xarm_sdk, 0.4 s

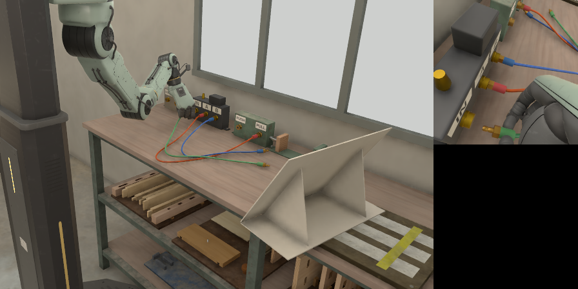R 679 253 36, 27 30 -91, -13 -93 -34, 1, tips 20 41 129, 25 67 131, 8 54 76, -14 52 67. Base. Camera -524 -1090 694, 66 63 -40, 70 -71 5
arm.set_servo_cartesian([679.1, 253.5, 35.8, -159.5, -12.4, -12.5])
arm.set_gripper_position(4)
arm.move_thumb(20.5, 41.1, 128.5)
arm.move_index(24.6, 67.4, 130.9)
arm.move_middle(8.4, 54.1, 75.7)
arm.move_ring(-13.6, 52.4, 67.0)
base.move(0.0, 0.0, 0.0)

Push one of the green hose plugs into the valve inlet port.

arm.set_servo_cartesian([686.3, 250.1, 37.4, -174.3, -15.5, -10.7])
arm.set_gripper_position(2)
arm.move_thumb(24.3, 59.2, 119.5)
arm.move_index(27.7, 50.4, 120.9)
arm.move_middle(8.4, 53.8, 75.0)
arm.move_ring(-13.5, 52.3, 67.0)
